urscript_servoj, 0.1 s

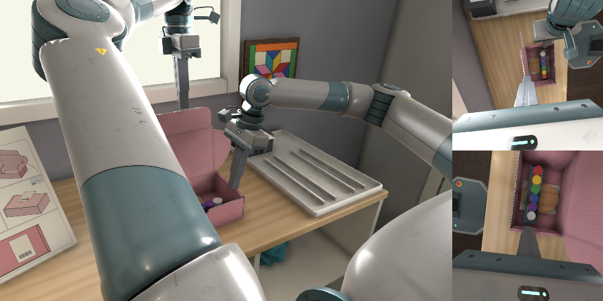R joints 92 28 -83 100 97 -85 -19, 597 -48 83, 0 22 -98, 100 3 1, 0. L joints 120 9 -102 56 119 -100 -41, 694 48 297, 0 -1 -100, -100 -3 0, 0. Torso joints 518. Base. Camera 13 301 534, 78 -43 -46, -48 -88 1
servoj([1.6094, 0.4916, -1.4523, 1.7518, 1.6912, -1.4873, -0.3297]) # right
rq_move(255) # right
servoj([2.0928, 0.1500, -1.7823, 0.9820, 2.0730, -1.7418, -0.7210]) # left
rq_move(255) # left
set_torso([0.518])
set_base([0.000, 0.000, 0.0000])

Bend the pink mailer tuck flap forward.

servoj([1.5990, 0.4895, -1.4620, 1.7505, 1.6816, -1.4835, -0.3300]) # right
servoj([2.0895, 0.1456, -1.7829, 0.9683, 2.0703, -1.7426, -0.7300]) # left
set_base([0.000, 0.000, -0.0003])
